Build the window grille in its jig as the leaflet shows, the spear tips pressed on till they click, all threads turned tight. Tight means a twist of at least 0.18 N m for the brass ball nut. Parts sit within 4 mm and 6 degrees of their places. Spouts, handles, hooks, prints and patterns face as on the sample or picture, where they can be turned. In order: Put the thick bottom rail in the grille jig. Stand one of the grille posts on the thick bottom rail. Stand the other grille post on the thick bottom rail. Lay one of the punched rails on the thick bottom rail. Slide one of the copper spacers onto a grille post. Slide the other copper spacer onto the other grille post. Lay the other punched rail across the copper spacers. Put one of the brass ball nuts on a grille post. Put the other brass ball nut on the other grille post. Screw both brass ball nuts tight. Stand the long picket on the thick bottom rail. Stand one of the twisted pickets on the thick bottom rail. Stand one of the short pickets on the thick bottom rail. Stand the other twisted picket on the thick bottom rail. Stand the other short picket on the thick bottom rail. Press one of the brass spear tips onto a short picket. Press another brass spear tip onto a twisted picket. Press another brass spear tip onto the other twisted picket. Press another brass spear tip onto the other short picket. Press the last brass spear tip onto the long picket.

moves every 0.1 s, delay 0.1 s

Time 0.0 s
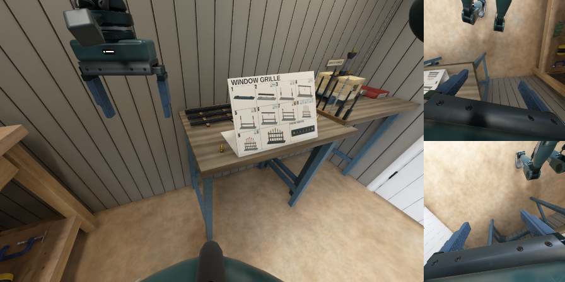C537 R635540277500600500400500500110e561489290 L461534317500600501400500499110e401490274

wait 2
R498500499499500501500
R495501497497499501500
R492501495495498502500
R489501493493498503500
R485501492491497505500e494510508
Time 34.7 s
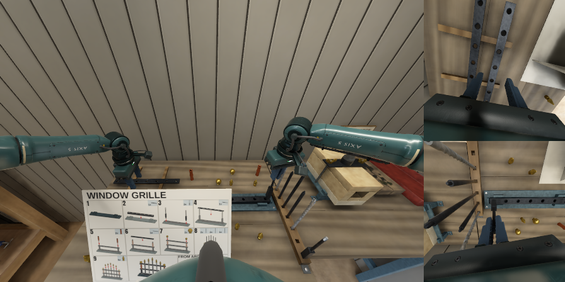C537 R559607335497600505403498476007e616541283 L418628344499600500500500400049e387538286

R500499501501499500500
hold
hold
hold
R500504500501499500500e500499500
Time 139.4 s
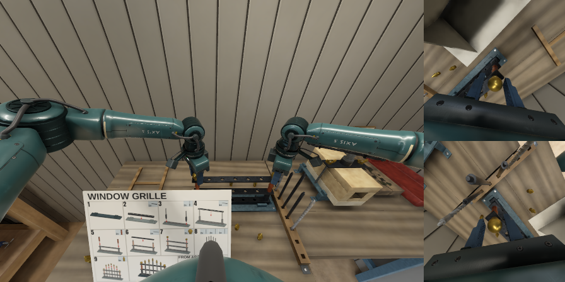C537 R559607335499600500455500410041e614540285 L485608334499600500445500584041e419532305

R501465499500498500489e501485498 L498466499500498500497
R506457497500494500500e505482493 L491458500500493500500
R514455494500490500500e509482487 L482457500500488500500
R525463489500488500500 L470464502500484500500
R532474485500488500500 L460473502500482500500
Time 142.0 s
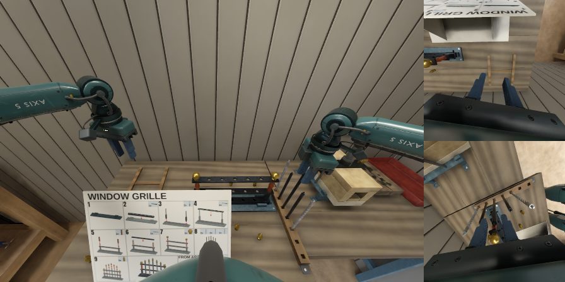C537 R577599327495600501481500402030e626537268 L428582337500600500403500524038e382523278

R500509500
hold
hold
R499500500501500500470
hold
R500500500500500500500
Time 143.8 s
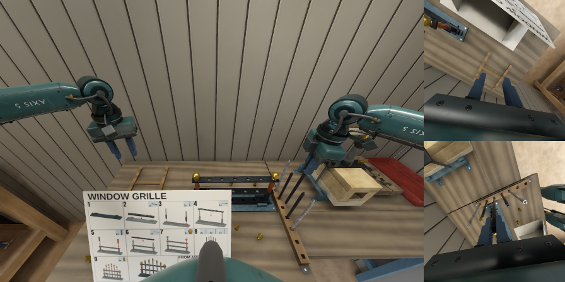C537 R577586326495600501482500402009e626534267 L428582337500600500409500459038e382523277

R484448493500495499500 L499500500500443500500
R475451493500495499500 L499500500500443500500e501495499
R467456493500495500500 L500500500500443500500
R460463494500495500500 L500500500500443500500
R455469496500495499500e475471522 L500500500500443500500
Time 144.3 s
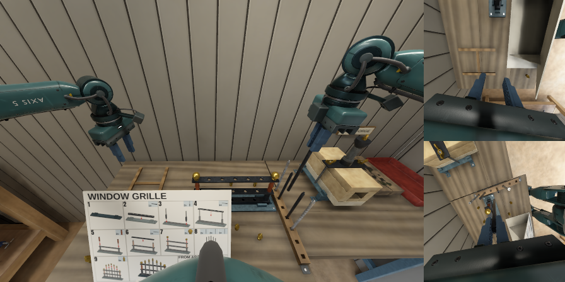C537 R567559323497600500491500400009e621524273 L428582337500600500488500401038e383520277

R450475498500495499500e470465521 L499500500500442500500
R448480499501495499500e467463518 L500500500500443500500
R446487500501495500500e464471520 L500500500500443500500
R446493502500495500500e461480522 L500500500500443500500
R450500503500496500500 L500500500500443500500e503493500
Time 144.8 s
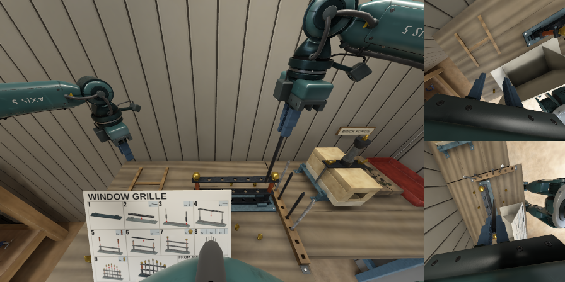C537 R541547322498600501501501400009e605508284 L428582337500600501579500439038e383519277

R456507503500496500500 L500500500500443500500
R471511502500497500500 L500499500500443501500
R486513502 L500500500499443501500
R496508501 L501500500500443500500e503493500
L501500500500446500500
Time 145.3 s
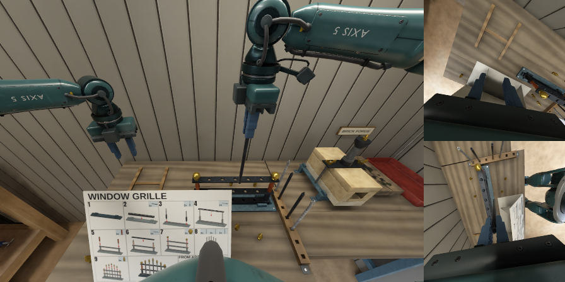C537 R522551323499600500507500400009e591505293 L428582337499600500593501537038e385516277

L500499499500466500500
L499500500500487500500
hold
L500500500500500500500
R500500500
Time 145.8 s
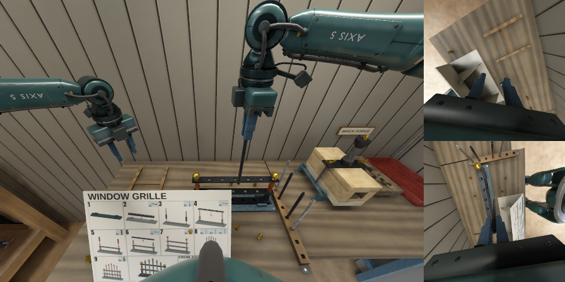C537 R522551323498600500507500400009e591506293 L428582337499600500563500578038e385514277

R500500500
R500500501
R500501507
R500503514
R499505523
R499508528
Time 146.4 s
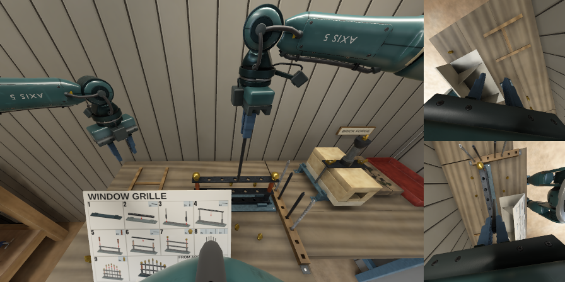C537 R522552327498600500507500400009e590506294 L428582337499600500563500578038e385514277

R500513522
R500516510
R500513502
R500509500
R500509500
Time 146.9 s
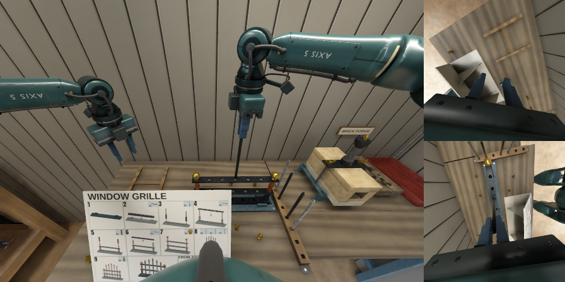C537 R521559334498600500507500400009e587510297 L428582337499600500563500578038e385514277

R500509500500500499500
R500506500
hold
hold
hold
R500505500
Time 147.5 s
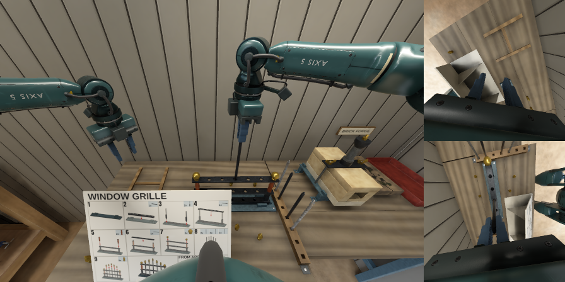C537 R521562334499600500507500400009e587512298 L428582337499600500563500578038e385514277

R500512500
R501523500
R501530500
R501534500
R500535500
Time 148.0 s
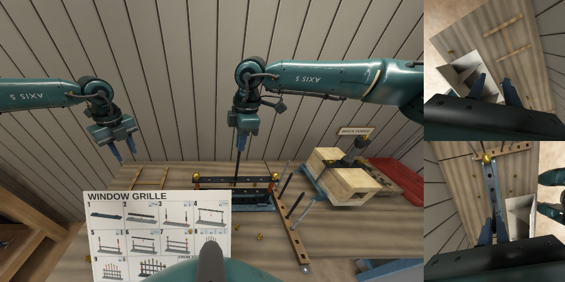C537 R521572334499600500507500400009e588515299 L428582337499600500563500578038e385514277

R500536500
R500535499
R501535499
R501534500
R500529500
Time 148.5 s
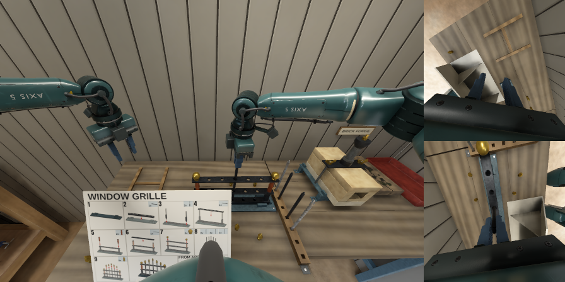C537 R522591334499600500507500400009e588524301 L428582337499600500563500578038e385514277

R500523500
R500516500
R500510500e498501501
R500504500
hold
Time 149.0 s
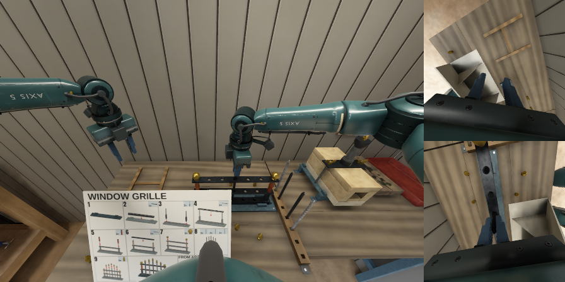C537 R521600334499600500506500400009e588529303 L428582337499600500563500578038e385514277

hold
R500502500500500500513
R500501500
R500500500
hold
L500500500
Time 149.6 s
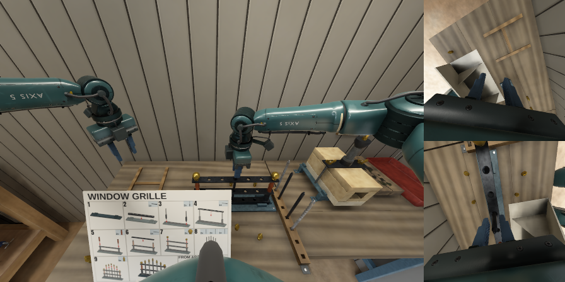C537 R522601334499600500506500400022e588528303 L428582337499600500563500578038e385514277

hold
hold
hold
R500493500
R500484500
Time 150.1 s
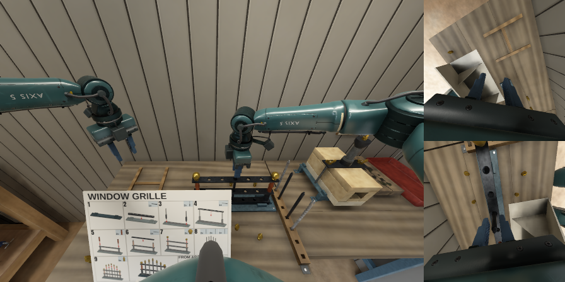C537 R522600334499600500506500400022e588528303 L428582337499600500563500578038e385514277

R500472500
R502463500500499500508
R511458503500495500500
R522457507500492501500
R534463510500490501500
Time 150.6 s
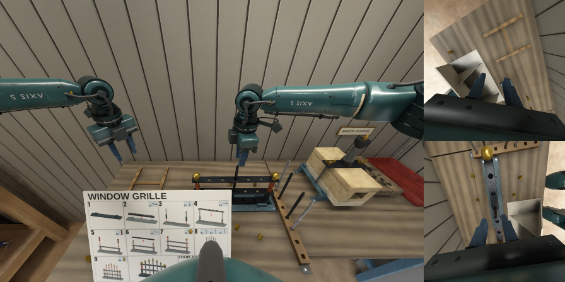C537 R525583335499600500511500401030e590522300 L428582337499600500563500578038e385514277

R544472512500489501500
R550484513500488500500
R553494514499487500500
R553505514500487500500
R552514513500487500500
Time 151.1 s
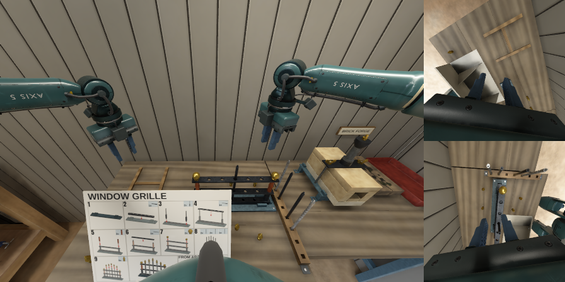C537 R549573342497600500532501405030e603520291 L428582337499600500563500578038e385514277

R550522511500487499500
R546528510500488499500e516512488
R538533509501489499500
R529534507501491499500
R517528504501493499500
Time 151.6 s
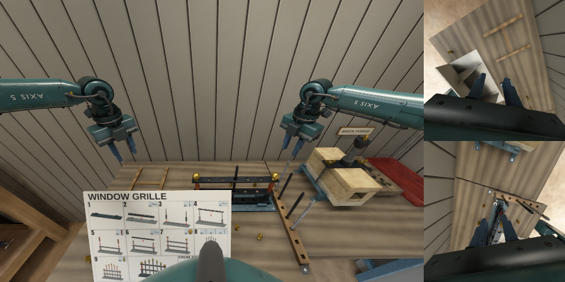C537 R572587347498600501551502414030e613528284 L428582337499600500563500578038e385514277

R508519502500496500500
R503510500
hold
hold
R499500500
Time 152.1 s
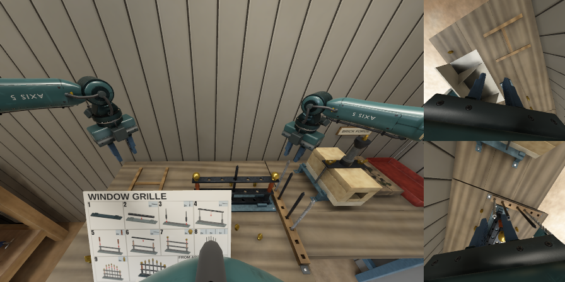C537 R576594348498600501556502417030e615532283 L428582337499600500563500578038e385514277

hold
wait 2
R500507500
R499515500
R499524500
R500529500
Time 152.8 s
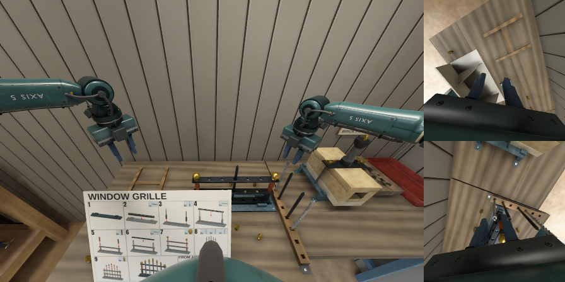C537 R575598348498600501556502417030e615533284 L428582337499600500563500578038e385514277

R500526499
R500518499
R500508500
hold
hold
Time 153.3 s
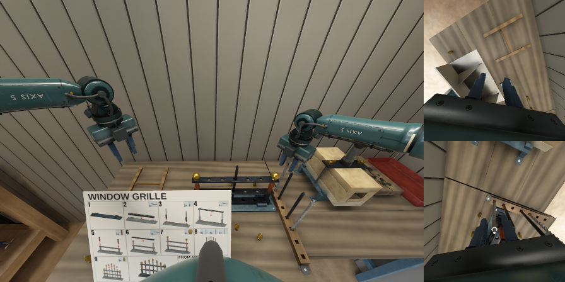C537 R575608348498600501555502417030e614537285 L428582337499600500563500578038e385514277

R500500500500500500470
hold
hold
hold
hold
hold
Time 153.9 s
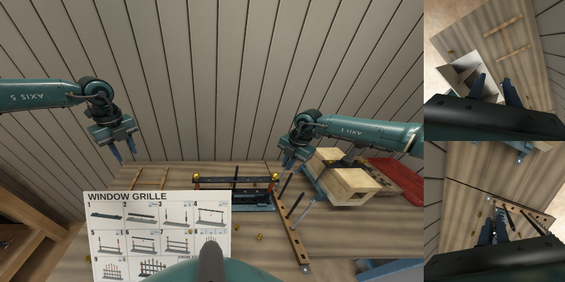C537 R575608348498600501555502417009e614537285 L428582337499600500563500578038e385514277

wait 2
R500492500
R500483500
R500469500
R500458500
R498448500e499477497
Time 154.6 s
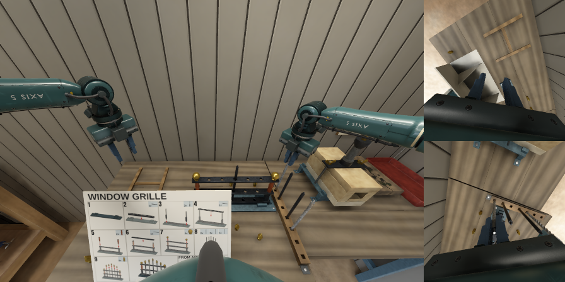C537 R575599348498600501555502417009e615535284 L428582337499600500563500578038e385514277

R496444499
R493442498
R490443497500499500500
R486444496
R481446494
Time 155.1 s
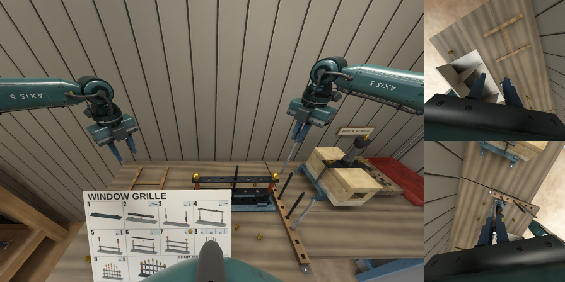C537 R572569347498600501556502417009e613523283 L428582337499600500563500578038e385514277

R475449491500500499500
R469454487
R462464482
R456475479e483481505
R452491476e484485506
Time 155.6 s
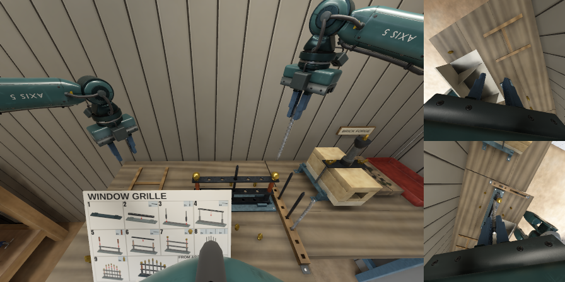C537 R556546340499600501557501418009e606512286 L428582337499600500563500578038e385514277

R452506475
R459520477
R469529482
R481527489
R491520495
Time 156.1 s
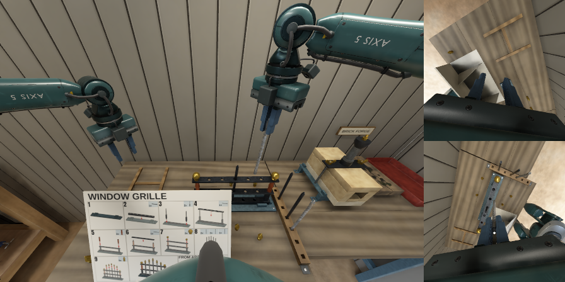C537 R535553329499600501557501418009e599509290 L428582337499600500563500578038e385514277

R498510498
R500504500
hold
hold
hold
R500503507500499500500
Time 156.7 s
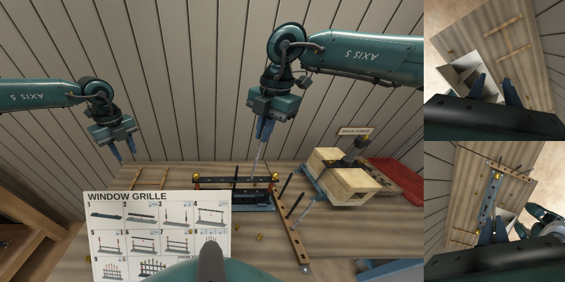C537 R534557328499600500556501417009e599511291 L428582337499600500563500578038e385514277

R500508513
R500514516
R499517514
R500515508
R500510503
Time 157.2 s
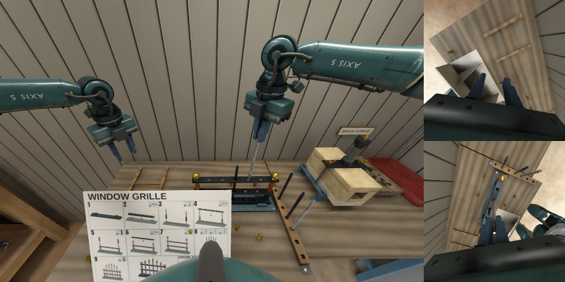C537 R534562334499600500557501418009e597514293 L428582337499600500563500578038e385514277

R500509500
R500509500
R500506500
hold
hold
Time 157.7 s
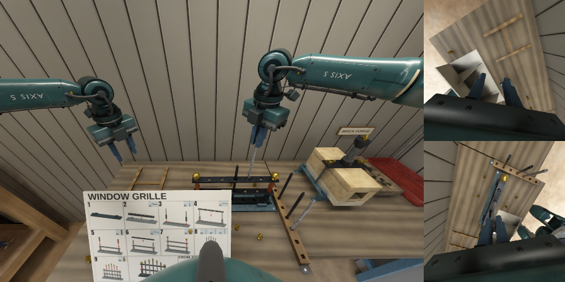C537 R534567335499600500557501418009e597516294 L428582337499600500563500578038e385514277

hold
R500506500
R500513500
R500523500
R500530500
R500534499e501511503
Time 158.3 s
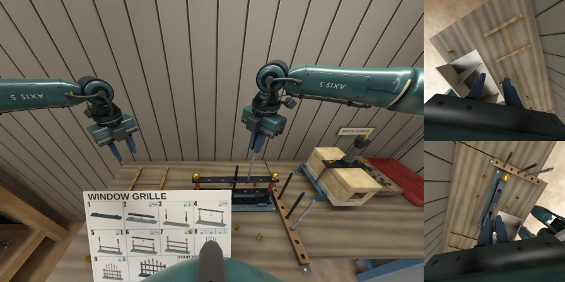C537 R534574335499600500557501418009e598518295 L428582337499600500563500578038e385514277

R500535500
R500536500
R500536500
R500535500
R500534499
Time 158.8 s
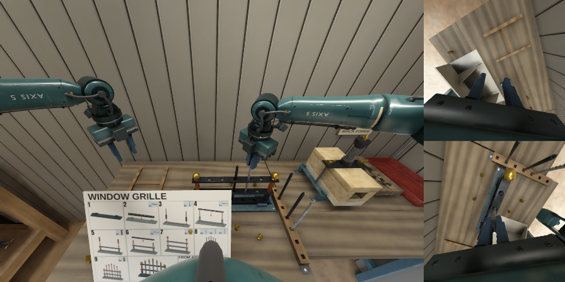C537 R534593334499600500557501418009e598526296 L428582337499600500563500578038e385514277

R500529499
R500523500
R500516500
R500510500
R500504500
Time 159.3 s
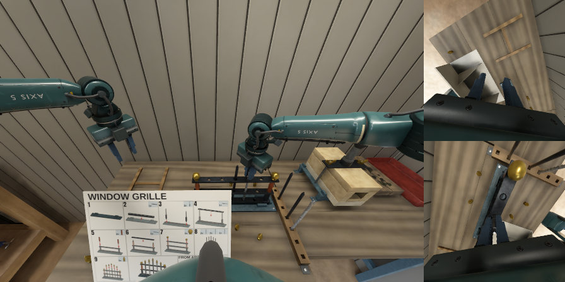C537 R534606334499600500557501418009e598533298 L428582337499600500563500578038e385514277

hold
R500503500
hold
R500503500499500500513
R500502500
R500500500
hold
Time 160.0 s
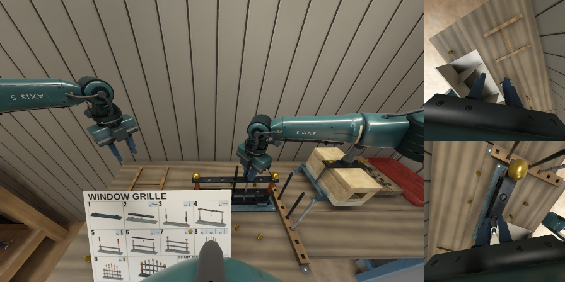C537 R534606334499600499557500418020e597533298 L428582337499600500563500578038e385514277

hold
hold
hold
hold
hold
R500493500
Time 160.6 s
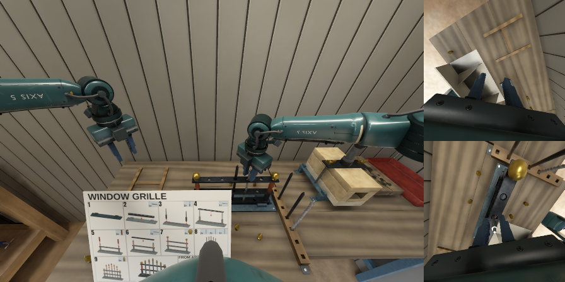C537 R534606334499600500557500418022e597533298 L428582337499600500563500578038e385514277

R500485500
R500473500
R502464500500500500508e503482495
R509458500e507478491
R518457501
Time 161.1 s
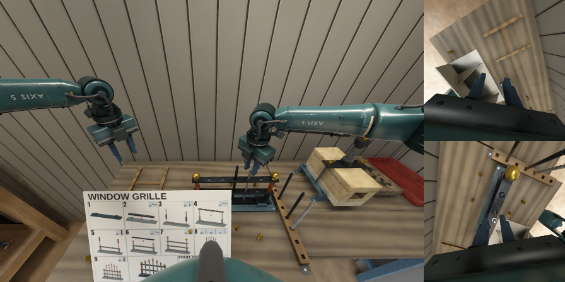C537 R534596334499600500557500418028e598528297 L428582337499600500563500578038e385514277

R532465502
R544476503
R550492503
R551506503
R549519503500500500500
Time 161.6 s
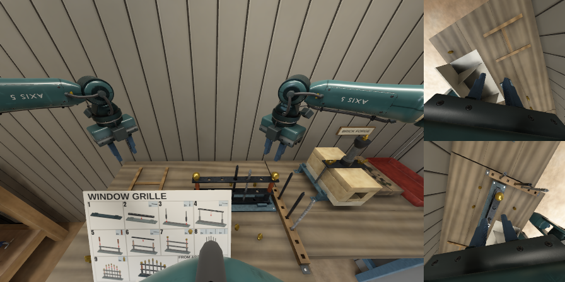C537 R552580336499600500557501418030e610523287 L428582337499600500563500578038e385514277

R546527504
R537532503
R528533502
R517526502
R509518501e502504498
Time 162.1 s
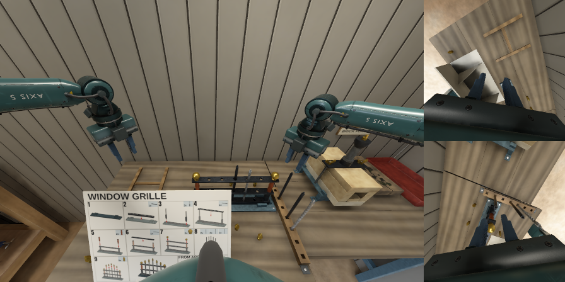C537 R573594337498600500557501418030e619531278 L428582337499600500563500578038e385514277

R502510500e500500500
R500503500
hold
hold
hold
